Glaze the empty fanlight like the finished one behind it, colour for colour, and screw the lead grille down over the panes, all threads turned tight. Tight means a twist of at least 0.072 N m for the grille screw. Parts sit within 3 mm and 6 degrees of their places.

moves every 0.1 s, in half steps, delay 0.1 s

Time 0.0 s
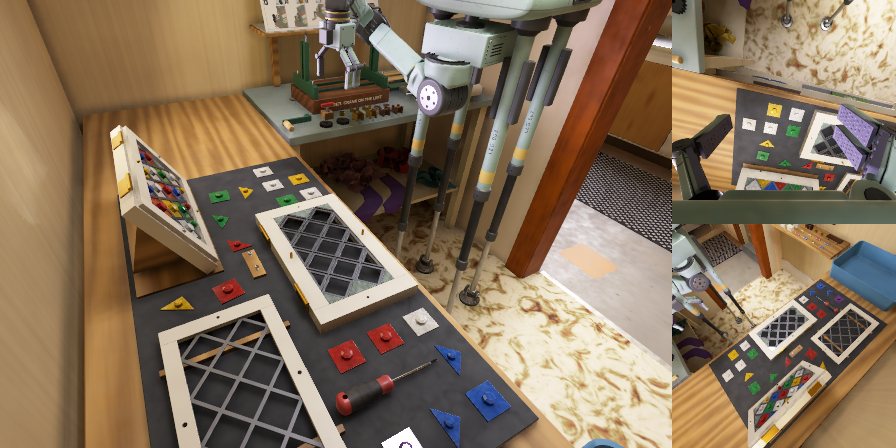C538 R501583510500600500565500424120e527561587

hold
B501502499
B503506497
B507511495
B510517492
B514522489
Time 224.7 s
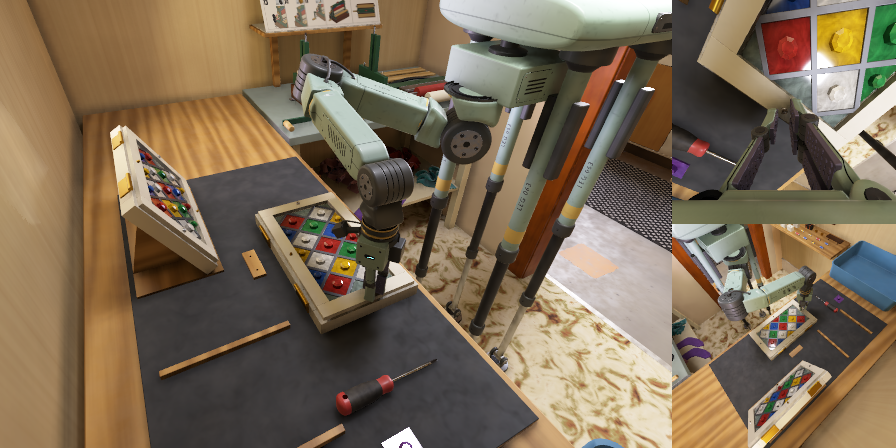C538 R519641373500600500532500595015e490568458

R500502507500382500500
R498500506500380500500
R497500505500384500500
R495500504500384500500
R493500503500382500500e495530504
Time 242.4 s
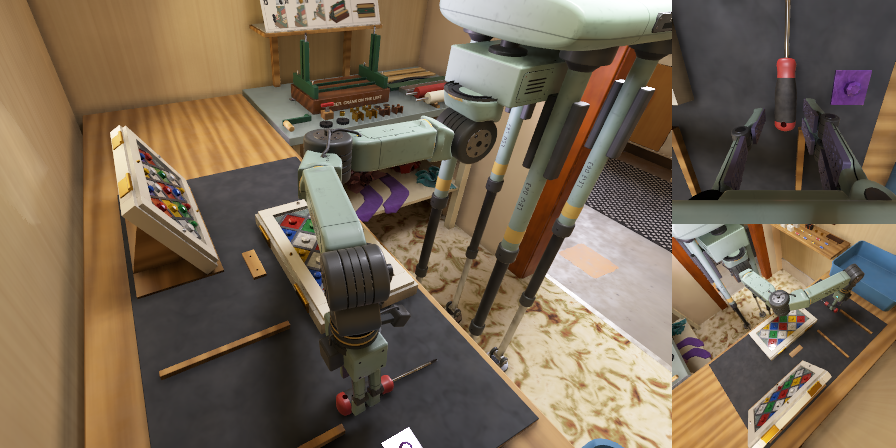C538 R509642323509600504546500411048e496589411

R504524501514502473500
R504524501512502477500
R502524501508500486500
R500518500
R500512500500500500500
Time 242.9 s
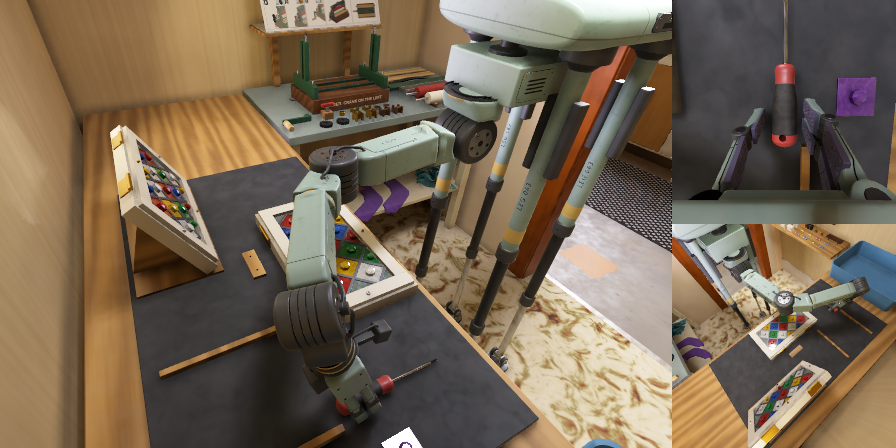C538 R510648323528595514546500411048e500596405

hold
hold
R500500500500500500460
R500500500500500500460
R500500500500500500460
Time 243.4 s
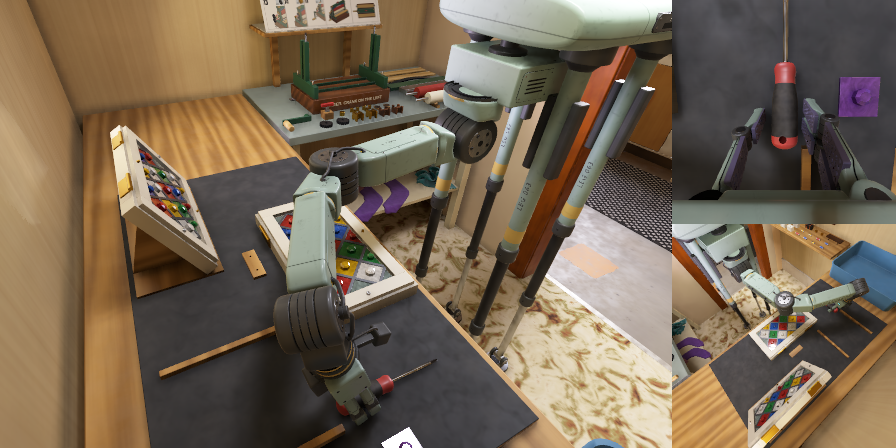C538 R510649323528595514545500411045e500597405

R500500500500500500460
R500500500500500500465
hold
hold
hold
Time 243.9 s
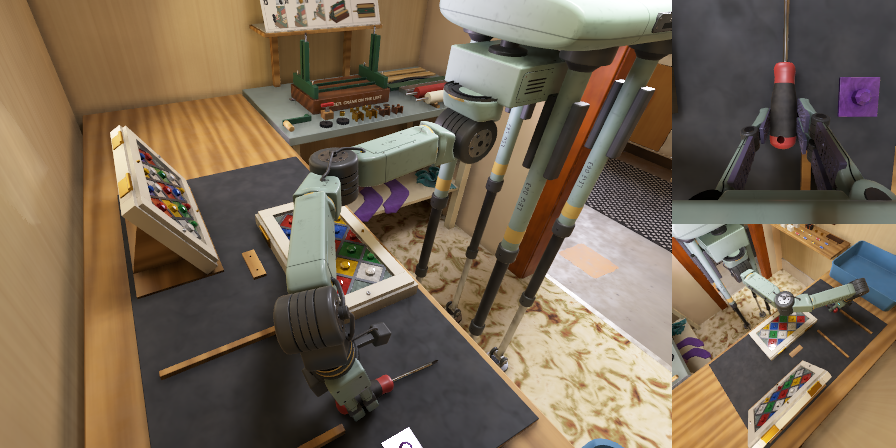C538 R510649323528595514545500411033e500597405

hold
R500494500
R500484500499500502500
R500472500497500508500
R502462501492500514500
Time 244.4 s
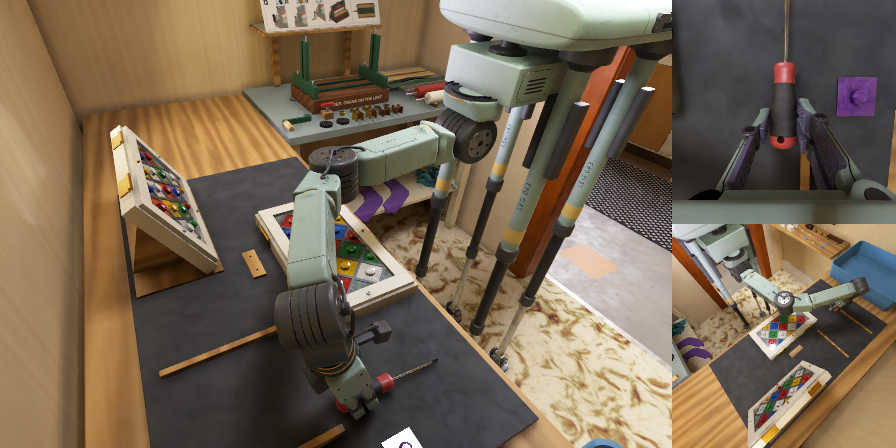C538 R510647323527595513545500411032e500596405

R502452501488500523500e485470524
R502446501485500531500
R503442500483498534500
R502448501482496532500
R500452500484496530500
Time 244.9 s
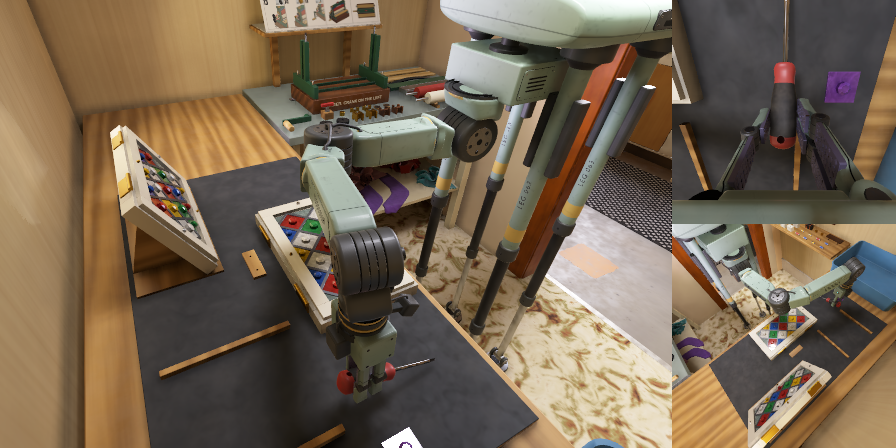C538 R510634323501600501546500411032e496586411

R500452500482494532500
R500456500482494532500
R500458500482494532500
R499460502482492532500
R499464502481492530500
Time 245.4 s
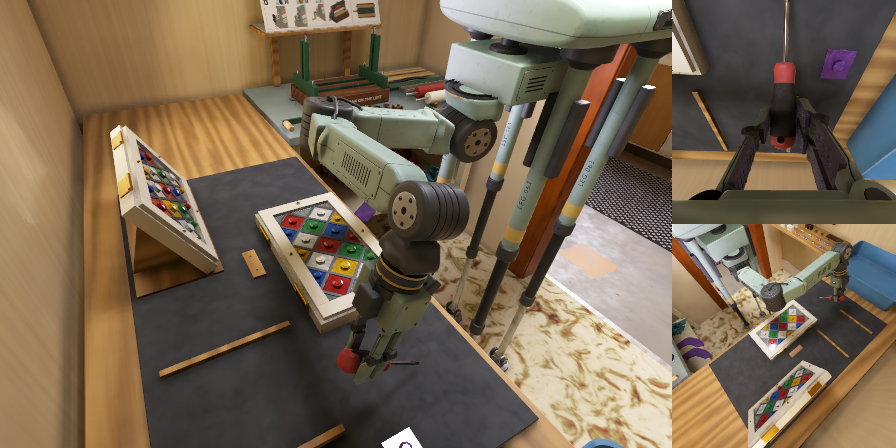C538 R510622323472594483551500414032e495575417

R497468500481492530500
R498472499481492530500
R498474499481492530500
R498478499479490529500
R497482500479490529500e498492520
